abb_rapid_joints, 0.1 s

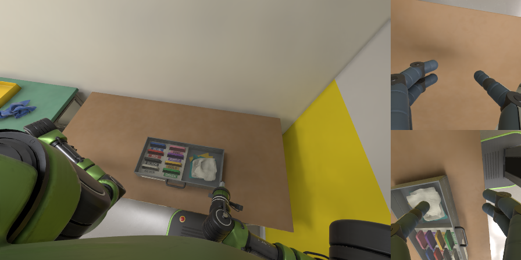R joints -76 -32 135 -51 -93 -105, 235 -61 1032, 19 -2 -98, -97 12 -19, 80, tips 0 -49 146, 12 48 147, -12 48 147. L joints 62 16 95 -20 -77 -151, 296 712 1052, 0 0 -100, -5 100 0, 54, tips 0 36 145, 12 -35 147, -12 -35 146. Torso joints 793. Base. Camera 100 15 1784, 52 10 -85, 19 -98 0
T_ROB_R: MoveAbsJ [-76.4,-31.6,134.9,-50.8,-93.1,-104.5], vmax, fine, tool0;
T_ROB_R: g_MoveTo 79.8;
T_ROB_R: Set_thumb [0.0,-49.1,145.6];
T_ROB_R: Set_index [11.5,47.7,146.5];
T_ROB_R: Set_middle [-11.5,47.9,146.8];
T_ROB_L: MoveAbsJ [62.4,16.3,95.3,-19.7,-76.9,-151.0], vmax, fine, tool0;
T_ROB_L: g_MoveTo 54.3;
T_ROB_L: Set_thumb [0.0,36.5,145.4];
T_ROB_L: Set_index [11.5,-34.7,146.7];
T_ROB_L: Set_middle [-11.5,-35.1,146.4];
Set_torso [792.6];
Set_base [0.0,0.0,0.0];

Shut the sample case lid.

T_ROB_R: MoveAbsJ [-74.9,-38.3,138.3,-50.6,-90.7,-102.4], vmax, fine, tool0;
T_ROB_R: g_MoveTo 80.1;
T_ROB_R: Set_thumb [0.0,-49.3,145.6];
T_ROB_R: Set_index [11.5,47.6,146.3];
T_ROB_R: Set_middle [-11.5,48.3,146.1];
T_ROB_L: g_MoveTo 54.5;
T_ROB_L: Set_thumb [0.0,36.7,145.5];
T_ROB_L: Set_index [11.5,-35.1,146.7];
T_ROB_L: Set_middle [-11.5,-35.2,146.5];
Set_base [0.0,0.1,0.0];
